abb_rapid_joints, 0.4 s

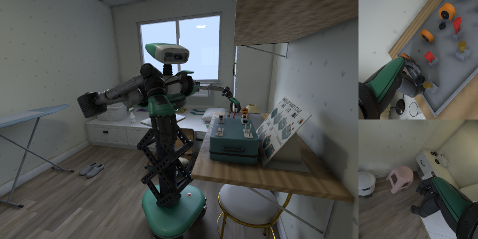R joints 132 98 -105 115 -114 87 -131, 423 -490 1116, 1 1 -100, 82 -57 0, 42, tips 15 18 125, 21 75 125, 4 76 125, -12 76 122, -28 78 109. L joints 120 117 -118 67 114 -59 -61, 243 728 887, 0 -1 -100, -100 4 0, 37, tips 15 -21 124, 24 -73 125, 7 -72 125, -10 -40 66, -21 -39 60. Torso joints 281. Base. Camera 753 -881 1336, -56 77 -30, 81 58 -4
T_ROB_R: MoveAbsJ [131.9,98.1,-105.0,115.2,-113.8,87.3,-131.2], vmax, fine, tool0;
T_ROB_R: g_MoveTo 42.0;
T_ROB_R: Set_thumb [15.0,18.3,124.5];
T_ROB_R: Set_index [21.0,74.8,124.8];
T_ROB_R: Set_middle [4.1,75.8,125.0];
T_ROB_R: Set_ring [-12.4,76.3,121.8];
T_ROB_R: Set_little [-27.6,77.8,109.1];
T_ROB_L: MoveAbsJ [119.9,117.4,-118.4,67.1,114.0,-58.7,-60.6], vmax, fine, tool0;
T_ROB_L: g_MoveTo 36.6;
T_ROB_L: Set_thumb [15.3,-20.9,124.5];
T_ROB_L: Set_index [24.0,-72.7,125.0];
T_ROB_L: Set_middle [6.5,-72.4,124.8];
T_ROB_L: Set_ring [-9.7,-40.4,65.7];
T_ROB_L: Set_little [-21.5,-38.9,59.6];
Set_torso [281.3];
Set_base [0.0,0.0,0.0];

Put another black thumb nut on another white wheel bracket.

T_ROB_R: g_MoveTo 42.1;
T_ROB_R: Set_thumb [15.0,18.7,123.8];
T_ROB_R: Set_index [21.0,75.0,124.8];
T_ROB_R: Set_middle [4.1,75.9,125.0];
T_ROB_R: Set_ring [-12.5,76.5,121.7];
T_ROB_R: Set_little [-27.5,77.6,109.1];
T_ROB_L: MoveAbsJ [120.4,117.2,-119.5,66.7,114.4,-58.1,-61.1], vmax, fine, tool0;
T_ROB_L: g_MoveTo 33.2;
T_ROB_L: Set_thumb [15.3,-23.9,124.5];
T_ROB_L: Set_index [24.0,-70.6,125.0];
T_ROB_L: Set_middle [6.6,-70.4,124.8];
T_ROB_L: Set_little [-21.1,-39.3,59.3];
